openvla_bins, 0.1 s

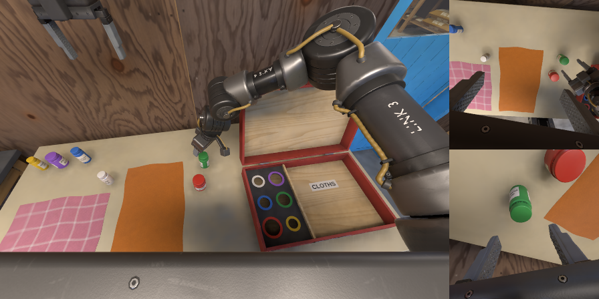R -86 -10 658, -29 37 88, -61 64 -47, 70. L -312 -234 405, 0 59 81, 100 0 0, 110. Base. Head 0 54. Camera 675, 0 -59 -81

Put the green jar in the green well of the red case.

127 129 130 128 127 126 162 128 128 128 128 128 128 255 128 128 128 128 128
